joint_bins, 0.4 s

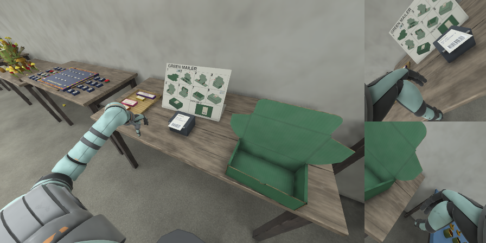R joints 16 79 -8 132 69 -82 80, 453 -335 954, 14 0 -99, 99 -6 14, 22, tips 13 22 104, 18 57 105, 4 57 105. L joints 1 53 20 111 71 -91 49, 430 494 876, 0 0 -100, -96 -29 0, 67, tips 12 1 104, 18 -79 106, 3 -79 105. Torso joints 228. Base. Head 31 36. Camera 141 43 1358, 60 42 -68, 51 -86 -8

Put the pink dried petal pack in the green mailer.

128 128 128 128 128 128 128 69 128 128 128 128 128 128 128 128 128 128 128 128 128 128 128 128 213 128 128 128 128 128 128 128 128 128 128 138 213 119 128 128
